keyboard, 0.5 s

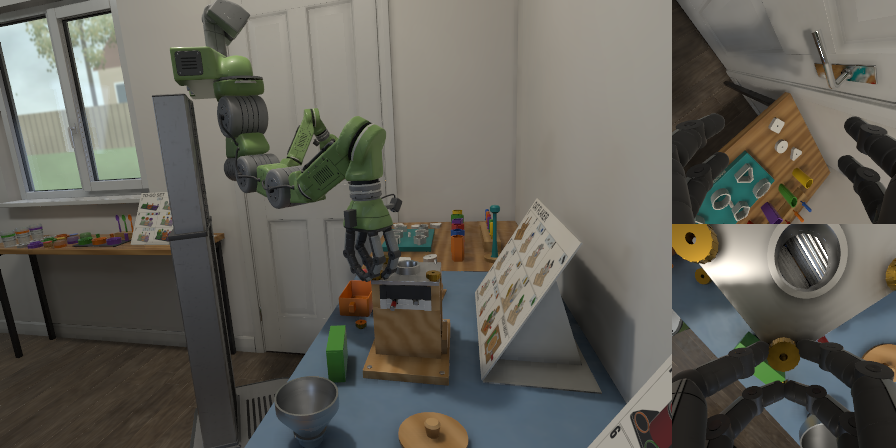R 49 273 771, 2 100 0, 65 -1 -76, 19, tips 18 -18 145, 18 18 146, -18 6 142, -18 -6 142. L 13 138 1911, 44 81 39, 61 -59 54, 98, tips 19 57 147, 18 -57 147, -18 -57 147, -18 57 147. Base. Camera 466, -2 21 98, 100 8 0

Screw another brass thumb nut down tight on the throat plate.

R> z14 thumb 0 -9 1 index 0 9 -1 middle 0 15 3 ring 0 -15 3
